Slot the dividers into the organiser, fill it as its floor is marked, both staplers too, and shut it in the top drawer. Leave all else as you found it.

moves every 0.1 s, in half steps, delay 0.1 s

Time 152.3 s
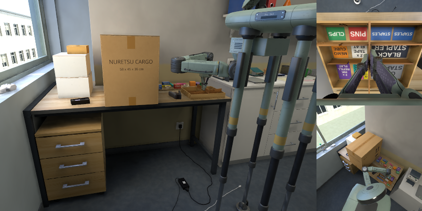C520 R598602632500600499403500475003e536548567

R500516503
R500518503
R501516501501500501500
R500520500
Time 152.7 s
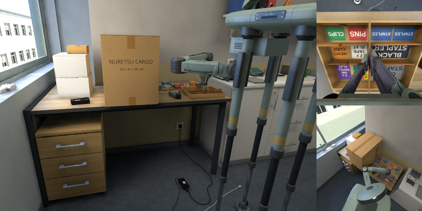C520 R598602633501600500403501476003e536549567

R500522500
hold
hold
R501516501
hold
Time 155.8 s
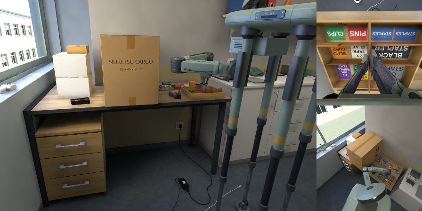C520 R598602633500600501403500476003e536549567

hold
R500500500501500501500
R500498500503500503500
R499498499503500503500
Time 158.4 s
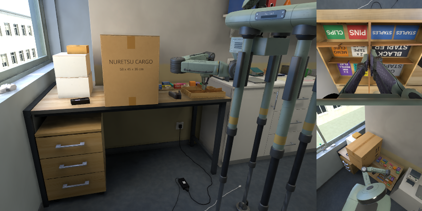C520 R599601632499600508403500476003e535549565

R499504499500500497500
R500500500500500497500
R500498500500500494500
R499498501501500493500
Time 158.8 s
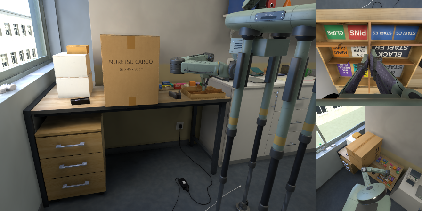C520 R598602632500600508403502476003e535549563

R497500500501500493500
R499500499503500494500
hold
hold
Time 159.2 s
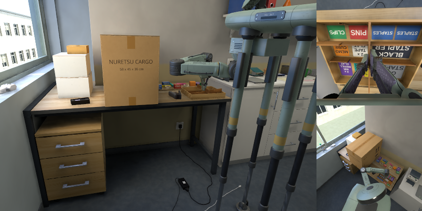C520 R598602632506599509403508476003e534552561

R500498500
R500494500
R500492500
R500492500
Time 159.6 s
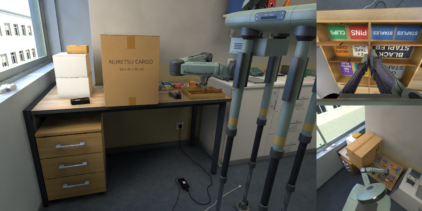C520 R598601632506599510403508476003e534551560

hold
hold
hold
R497486500
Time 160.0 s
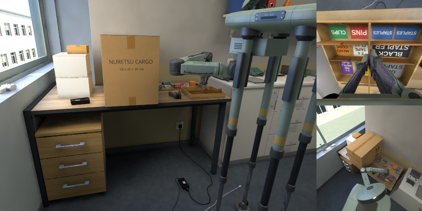C520 R598600632506599510403508476003e534551560

R497472500
R497462500497498506500
R499462501494502511500
R493468513494516511500
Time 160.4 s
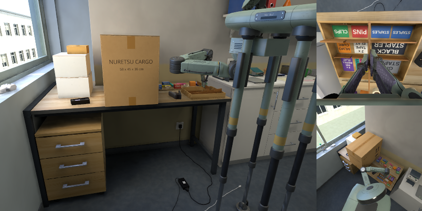C520 R597594632503600508403505475003e534548561

R489476525496532510500e510476527
R484486538499548504500e510490524
R482494547500558503500e506500517
R480500551500560500500e506508517
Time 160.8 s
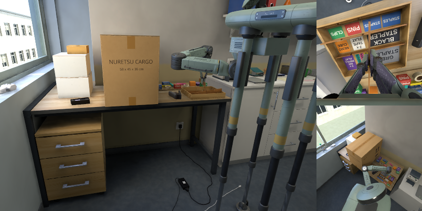C520 R595590639500600506400499503003e536543567

R480498551500562500500
R480500551500564500500
R482504549501562501500
R479506555503562500500e513510527
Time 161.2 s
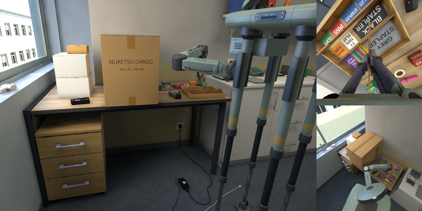C520 R590590650502600504412500548003e539545573

R476510561501562499500e516504530
R474514562500562500500e518504533
R474516562501564501500e521506535
R476518558501562501500e521506533
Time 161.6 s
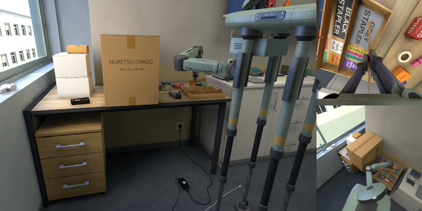C520 R585592663505600503444501583003e542547580

R479526549501556501500e521514533
R486540534501536501500e513518518
R493554518503514500500
R497552508
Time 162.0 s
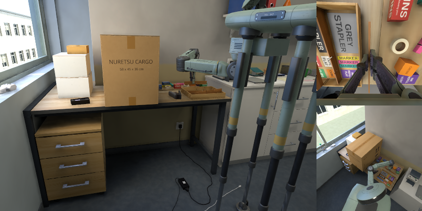C520 R581599672505600501474500597003e547549587

R500542503500500500500
R500536500
R501532499
R500522500
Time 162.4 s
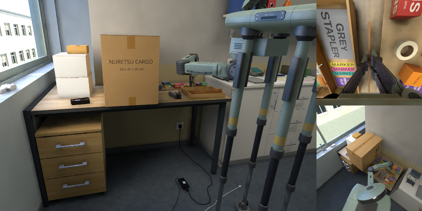C520 R581609673506600501475500597003e547555587

R500514500501500499514
hold
hold
R500500500
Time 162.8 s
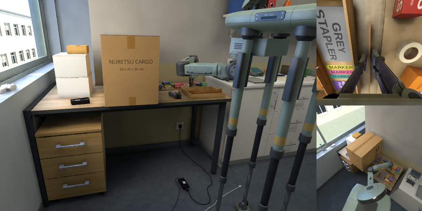C520 R581611673506600502475500597016e547557587

hold
hold
hold
hold
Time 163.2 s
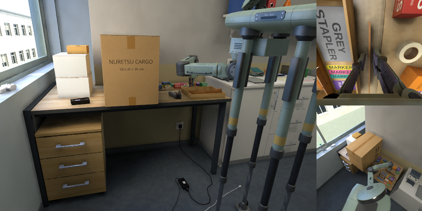C520 R581611673506600502475500597020e547557587

hold
hold
R500476500e497480497
R501450499500500500540
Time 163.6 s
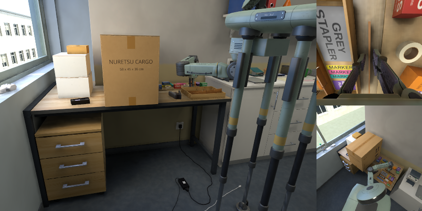C520 R581610673506600502475500597020e547555587

R506436494500500500540
R517438486500500500540
R538456470500500503540
R561478453499502504540e494486492
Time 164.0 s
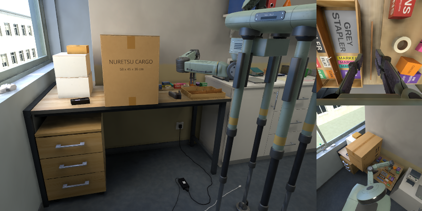C520 R584598670506600502475499597037e546551586

R571492443499502504540e494486492
R574496441499500504535
R574498441497500503500
R576498441497502503500
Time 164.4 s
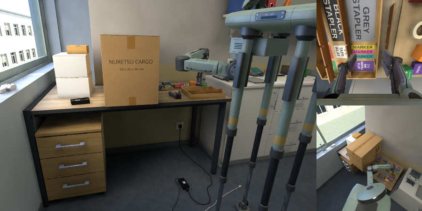C520 R599596658502600502475498597073e545548585

R575498442497502503500e508492511
R572498445497500503500
R562500452497500503500
R552502459
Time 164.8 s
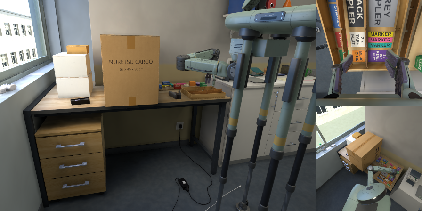C520 R615595646499600501476499597086e547547587

R544504465
R535502473
R521502484
hold
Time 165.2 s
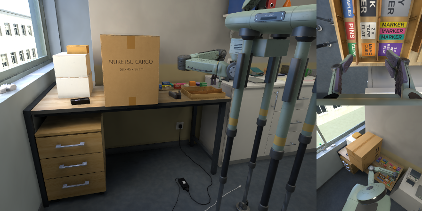C520 R624596639499600501476499597086e549547590

hold
hold
R500520500e499504499
R501538501500500497500e497514497
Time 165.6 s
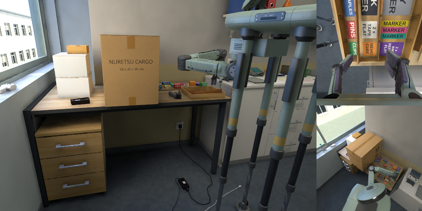C520 R624596639499600500476500597086e549547590

R501544501
R499540501
R499532501
R500524500
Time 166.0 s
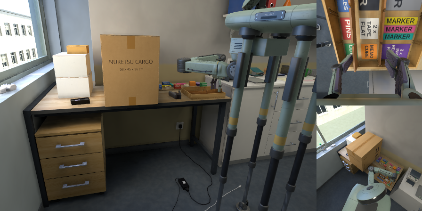C520 R624605639500600500476500597086e549551589

R500514500
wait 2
R501498499500500500481
hold
R500500500
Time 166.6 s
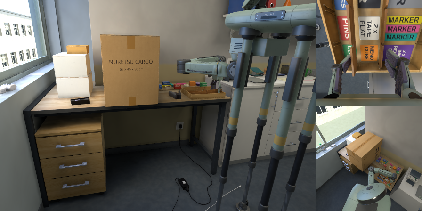C520 R624608639500600500476500597086e549553589

hold
hold
hold
hold
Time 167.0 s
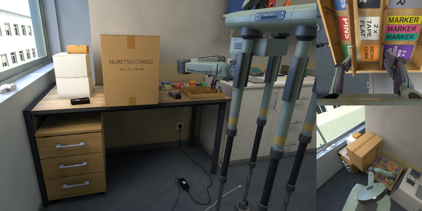C520 R624608639500600500476500597075e549553589

hold
hold
R500504500
R500508500
R500512500
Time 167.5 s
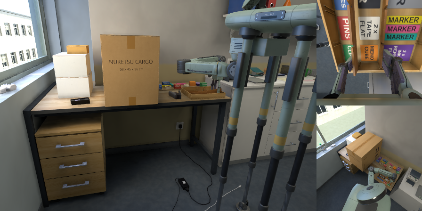C520 R624608639500600500476500597068e549553589

R500514500
R500514500
R500512500
hold
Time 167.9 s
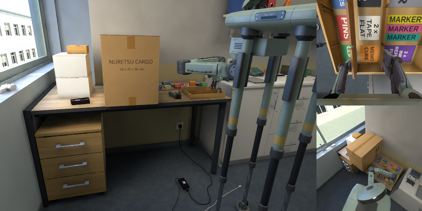C520 R624610639500600500476500597067e549554589

hold
hold
R501502499500500500511
hold
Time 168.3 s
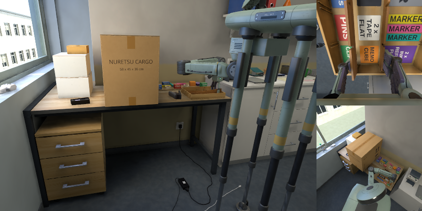C520 R624611639500600500476500597067e549555589

hold
hold
R499496501
R499476501
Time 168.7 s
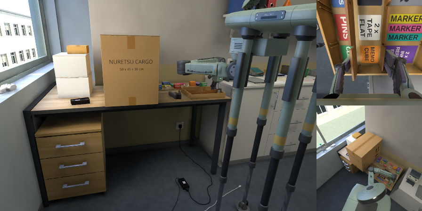C520 R624611639500600500476500597078e549555589

R500454500
R501442499e501466504
R501440499500500500460e501464504
R504454490499500499460
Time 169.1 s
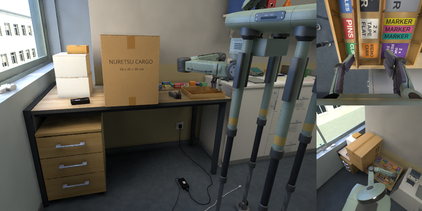C520 R624601639500600501476499597078e549551589

R507472479499500499460
R509490472499500501460
R511496472499500501460
R509500483500500500460
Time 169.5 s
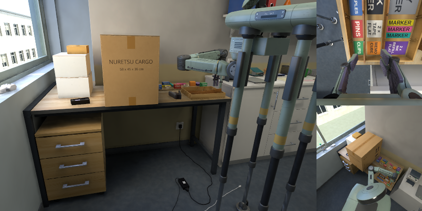C520 R626595634500600500476500597055e548547589

R503502494500500500460
R500512500500500500460
R500520500500500500467
R500522500
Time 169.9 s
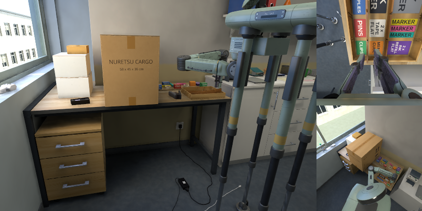C520 R626597633500600500476500597019e548548589

R500518500
R499518501
R499520501
R499520499e496504496
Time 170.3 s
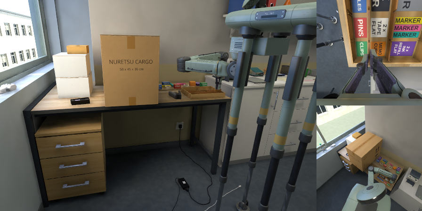C520 R627601633500600500476500597003e548550589

R499518499
R500514500
R500512503
R500512500
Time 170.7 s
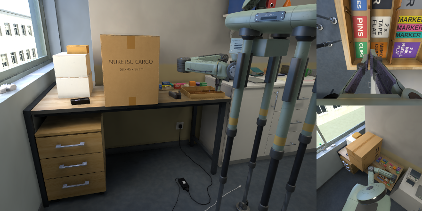C520 R626604633499600500476500597003e548551589

R500510500
R500508500
R500504500500502497500
hold
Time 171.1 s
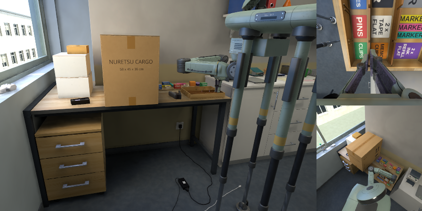C520 R626606633499600500476500597003e548552589

hold
R500502500500502497514
hold
hold
hold
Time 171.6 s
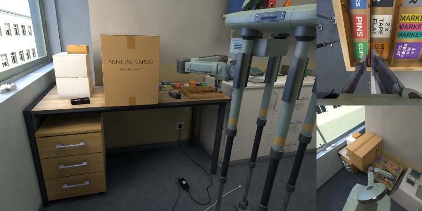C520 R626606633500600500476500597017e548553588

hold
hold
R499486501
R497462503
